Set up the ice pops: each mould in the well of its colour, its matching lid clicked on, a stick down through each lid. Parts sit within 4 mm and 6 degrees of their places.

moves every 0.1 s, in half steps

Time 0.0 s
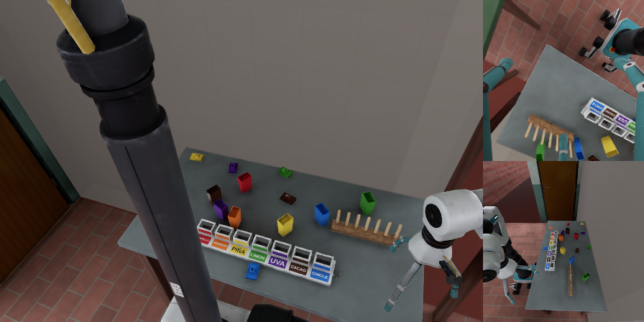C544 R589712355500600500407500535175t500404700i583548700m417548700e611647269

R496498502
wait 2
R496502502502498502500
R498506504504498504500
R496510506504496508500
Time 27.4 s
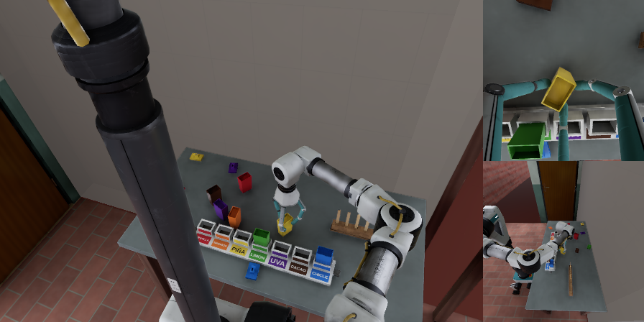C544 R520764441500600500559499419037t500471699i518512700m479512700e580683376

Rt500513497i486491495m514492495
Rt500512497i488490495m510492496
R498488498500502500500t500512497i490489496m506493498
R498470498500510500500i494489497m503493498
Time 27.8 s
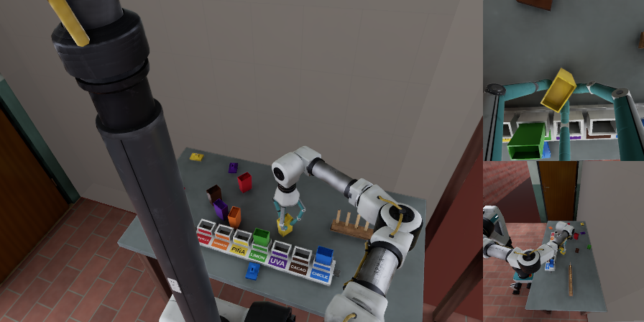C544 R520764441500600499559499419029t500473699i513511698m486511698e580683376

R492444498500520500500i495489497m503492498
R482418495500532500500
R460404492500542500500
R437398486500546500500i496488497m503492498
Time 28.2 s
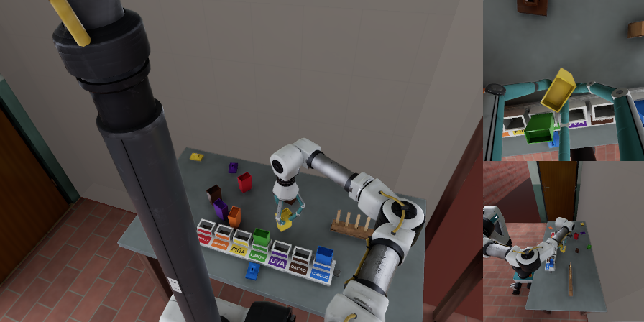C544 R518753440500600500546500411029t500472699i513511698m485511698e580678377

R415402481500548500500
R399410476500548500500e452452533
R391422474500548500500i496488497m502492499
R384434471500548500500
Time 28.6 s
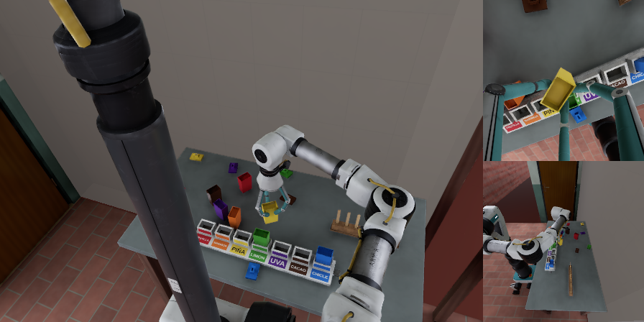C544 R503739437500600500520500402029t500472699i513510698m485510698e573670382

R378458471500548500500
R378488471500548500500i497488498m501493499
R391526474500548500500
R417558479500548500500m500492499
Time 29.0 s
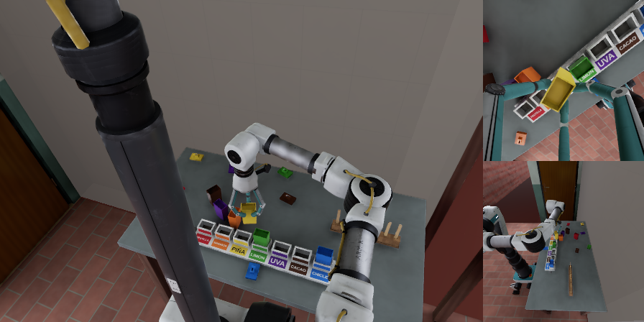C544 R484735433500600500494500400029t500472699i514510699m485510698e561668388

R447574487500548500500
R472572492500548500500
R486554495500540502500
R496530498500526500500
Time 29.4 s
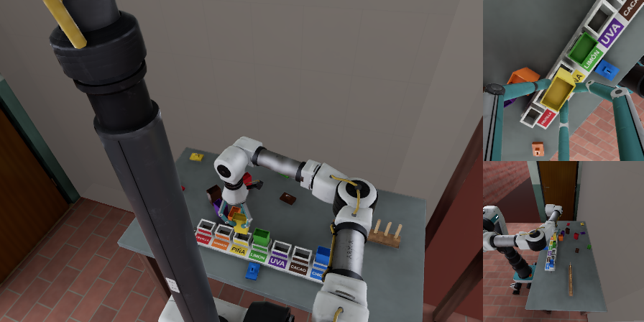C544 R477747431500600500468500405029t500471699i513510699m485510698e556674390

hold
hold
Ri497489497m499492499
hold
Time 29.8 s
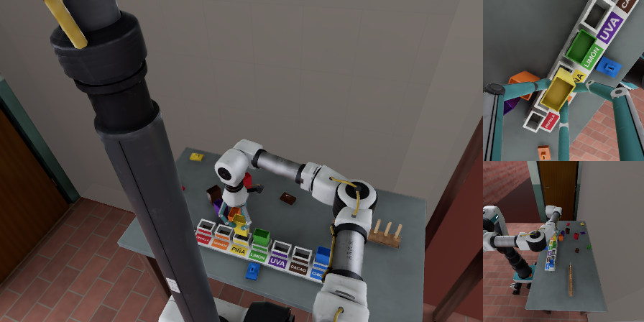C544 R477748431500600500463500407029t500471699i513510699m485509698e556675390

R496500498
R496514496504498500500
R496530492506496500500
R498542492
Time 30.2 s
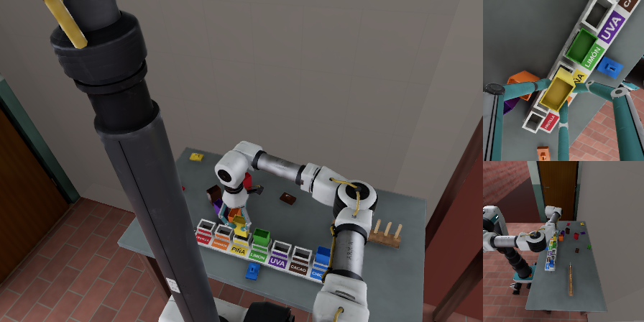C544 R477750431500600501463501407029t500471699i513510698m484509698e557676390

R498546494
R498544498
R496540500
R496530500
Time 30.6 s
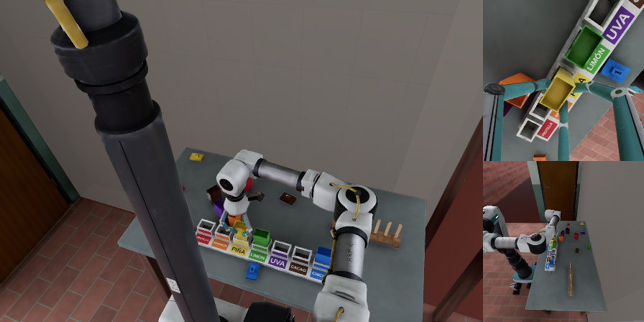C544 R477758430500600502464502407029t500471699i513510698m484509698e557680389

R498522498
R498512498
hold
hold
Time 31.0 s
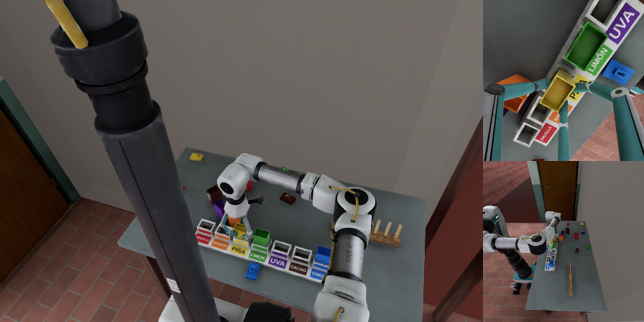C544 R477761430500600502464502407029t500471699i513510698m484509698e557681389

hold
Rt500507498i499495499m500496499
Rt500499500i499500500m500500501
R498496500i501500500m499500500
R498492500t500499500i502501500m498501500
R498478500t500499500i503501500m497501500
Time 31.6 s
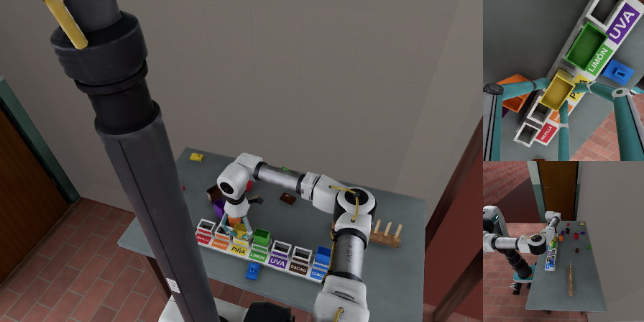C544 R477761430500600502464502407034t500468699i514511698m483510699e557681389

R496462502500498500500t500498500i503501500m497501500
R491438516500488500500t500492500i512505500m489506500
R484426537498474500500t500487500i518508501m484509501
R472432570498462500500i517508501m486508501
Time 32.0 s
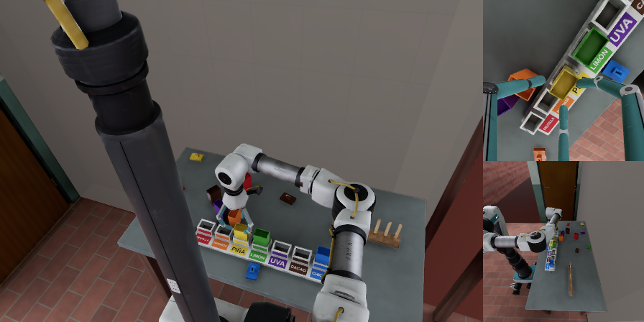C544 R476751434499600502472502404062t500457699i529518699m469518699e556677390

R460454596498456498500t500496500
R458486606498452498500t500502500m497502500
R460510598500452498500t500503500i501500500
R472528570500452500500
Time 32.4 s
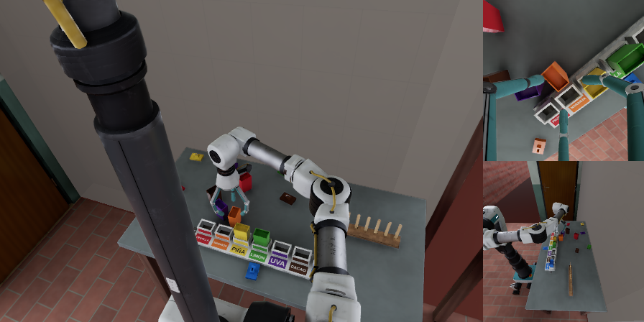C544 R470749450500600500498500400070t500458699i535521699m465521700e542674394

R481536543500454500500
R491528519502466500500
hold
hold
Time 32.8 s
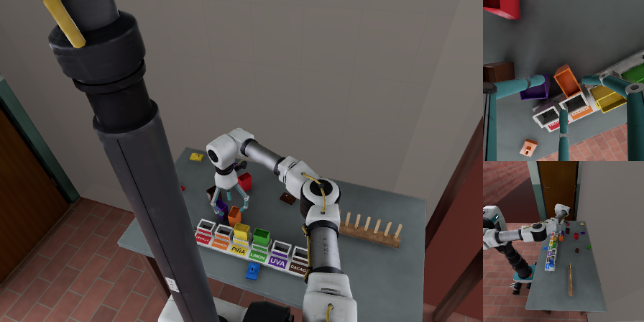C544 R469753454500600500516500401070t500458699i535521699m465521700e536677395

hold
hold
R500520498t500503500i498498500m502498500
R500538498t500505500i496497500m504497500
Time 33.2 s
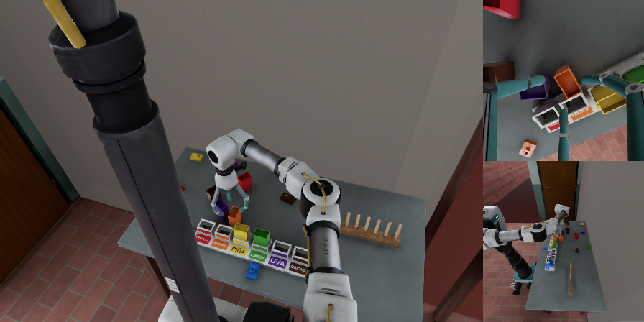C544 R469755454500600500516500401067t500460699i535520700m465520700e536677395

R500554498t500505500i496498500m504497500
R498552500t500505500i495498500m505498500
R498540498t500505500i495498500m505498500
R498528498t500505500i496497500m505497500
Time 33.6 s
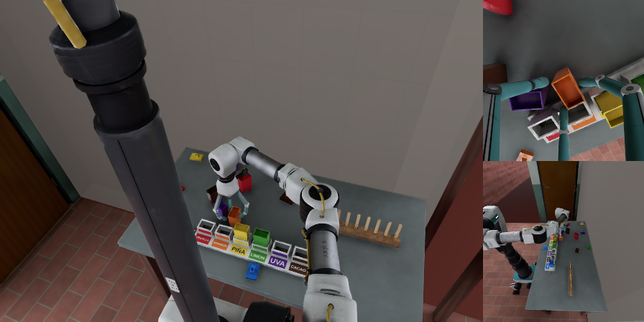C544 R469763454500600500516500401053t500467700i529517700m472517700e535682395

Rt500505500i496497500m505497500
Rt500505500i496497500m505497500
R498500498t500505500i495498500m505497500
Rt500505500i495498500m505497500
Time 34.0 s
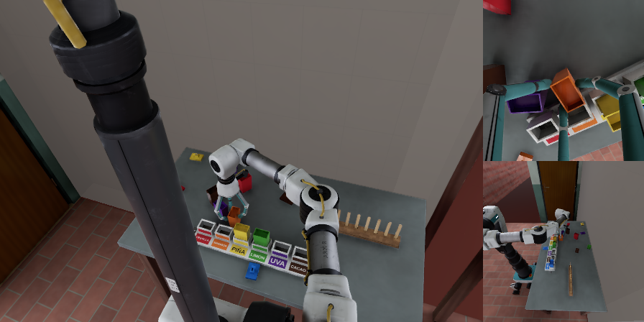C544 R469764454500600500516501401042t500473700i524514700m477513700e535683395

Rt500505500i499500500m505497500
Rt500501499i498499499m502499499
Rt500504499i492495498m507497498
Rt500507498i485491496m511495496
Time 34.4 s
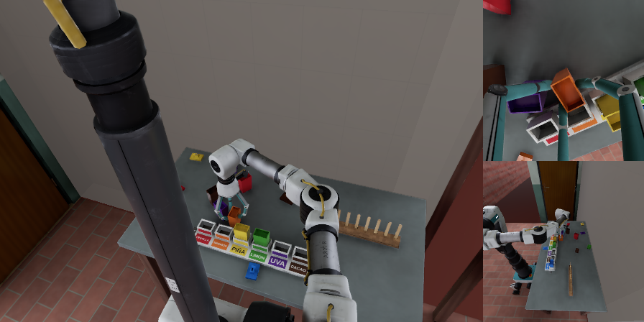C544 R469764454500600500516500401037t500476699i524514700m479511699e535683395

Rt500510497i483490495m514494496
Rm513496496
Rm511499497
Ri485491495m511500497
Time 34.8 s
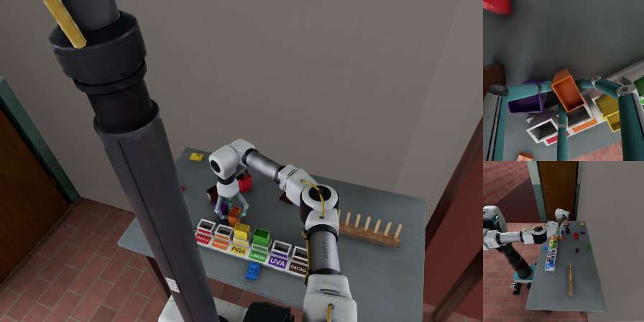C544 R469764454500600500516500401033t500479698i524514700m482508698e535683395

Rt500506499
Rm511501498
R498490498500496500500
R498478498500492500500
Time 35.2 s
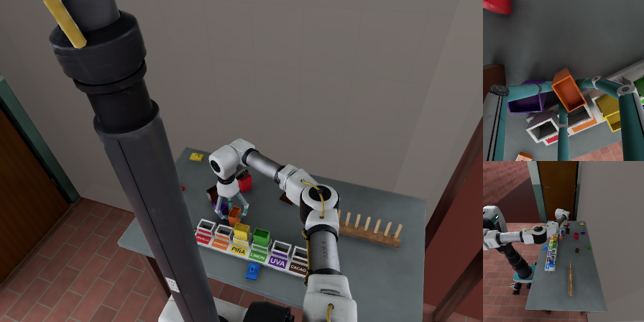C544 R469764454500600500517500401033t500479698i525514700m483509699e536683395

R498468498500482500500
R496464498500470500500i484490495m512501497
R496462498500460500500
R496464496500454500500t500506498i484491495m510494496
